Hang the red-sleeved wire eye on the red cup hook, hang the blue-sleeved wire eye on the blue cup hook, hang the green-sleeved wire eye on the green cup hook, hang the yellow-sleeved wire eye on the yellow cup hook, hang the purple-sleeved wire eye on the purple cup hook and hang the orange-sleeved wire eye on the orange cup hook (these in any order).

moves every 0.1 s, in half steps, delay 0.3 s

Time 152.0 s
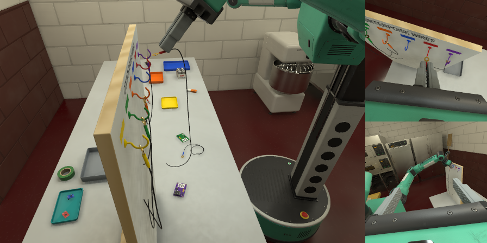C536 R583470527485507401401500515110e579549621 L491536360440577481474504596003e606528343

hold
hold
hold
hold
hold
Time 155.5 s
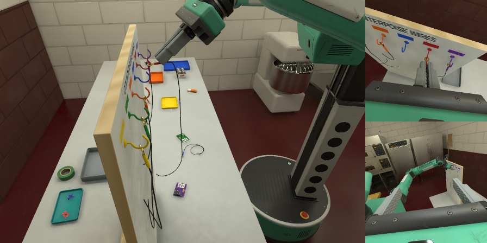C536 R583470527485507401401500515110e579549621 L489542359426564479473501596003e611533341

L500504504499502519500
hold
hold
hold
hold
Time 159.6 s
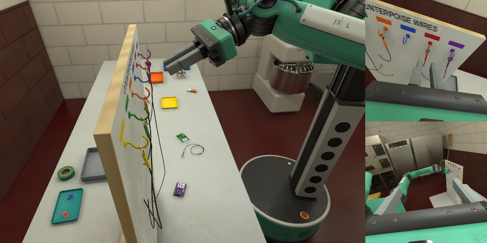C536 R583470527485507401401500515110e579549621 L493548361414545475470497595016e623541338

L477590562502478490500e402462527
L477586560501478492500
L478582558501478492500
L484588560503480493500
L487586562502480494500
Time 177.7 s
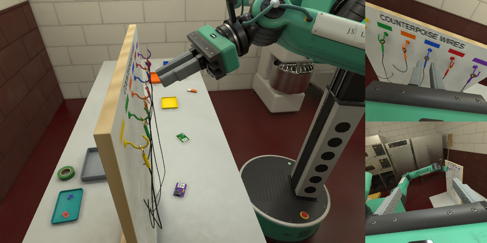C536 R583470527485507401401500515110e579549621 L490545345413539472467495594016e626542338

L547488511500500496500
L566486512500500494511
L582480517501500492500
L590480518502500490509e547528502
L586482518502500490500e544528503
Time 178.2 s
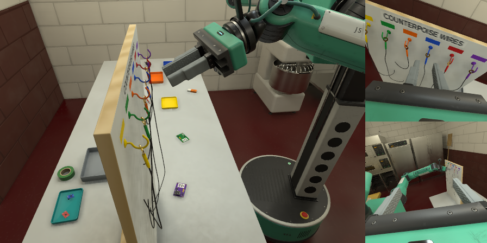C536 R582470527485507401401500515110e579549621 L495544346413541472467496594027e629544337

L573484517501500492503e535522504
L551488513500500494500
L532492507500500496500
L516496504
hold
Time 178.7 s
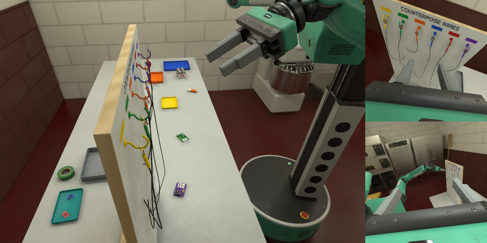C536 R583470527485507401401500515110e579549621 L517540349417548472467497594050e642551338

hold
hold
hold
hold
hold
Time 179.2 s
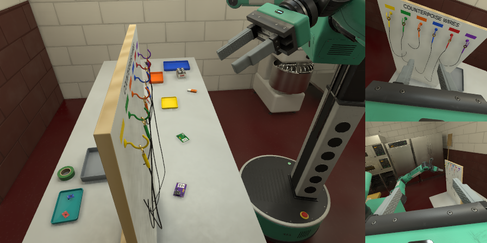C536 R582470527485507401401500515110e579549621 L520539350418550472467497594050e644552338

hold
hold
hold
hold
hold
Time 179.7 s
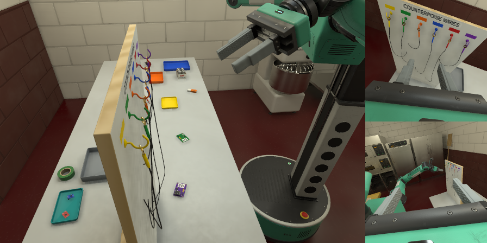C536 R583470527485507401401500515110e579549621 L520539350418550472467497594050e644552338

done
